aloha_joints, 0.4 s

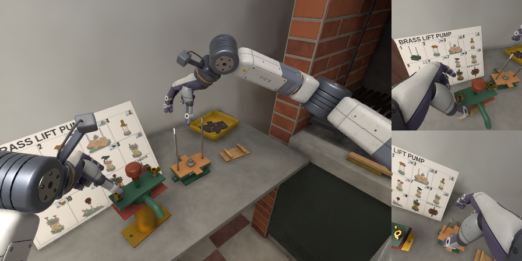R joints 97 22 -69 82 -110 80 -117, 645 -5 284, -1 31 -95, 100 4 1, 84, tips 15 -3 124, 24 97 125, 6 96 125, -10 40 66, -21 39 60. L joints 65 62 -37 112 78 -76 62, 555 240 246, 7 -55 -83, -99 -13 1, 57, tips 15 2 125, 15 -96 125, 6 -43 74, -10 -40 66, -21 -39 60. Torso joints 585. Base. Camera 156 277 592, 68 -48 -55, -59 -81 -3
[1.137, 1.081, -0.644, 1.952, 1.367, -1.331, 1.077, 0.60, 0.015, 0.002, 0.125, 0.015, -0.096, 0.125, 0.006, -0.043, 0.074, -0.010, -0.040, 0.066, -0.021, -0.039, 0.060, 1.697, 0.382, -1.210, 1.434, -1.921, 1.400, -2.044, 0.88, 0.015, -0.003, 0.124, 0.024, 0.097, 0.125, 0.006, 0.096, 0.125, -0.010, 0.040, 0.066, -0.021, 0.039, 0.060, 0.585, 0.000, 0.000, 0.000]

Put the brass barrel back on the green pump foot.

[0.781, 1.261, -0.513, 1.910, 1.668, -0.932, 0.826, 0.59, 0.015, 0.002, 0.125, 0.015, -0.097, 0.126, 0.006, -0.043, 0.074, -0.010, -0.040, 0.066, -0.021, -0.039, 0.060, 1.499, 0.394, -1.175, 1.627, -2.017, 1.162, -1.760, 0.89, 0.015, -0.004, 0.124, 0.024, 0.097, 0.125, 0.006, 0.097, 0.125, -0.010, 0.040, 0.066, -0.021, 0.039, 0.060, 0.585, 0.000, 0.000, 0.000]
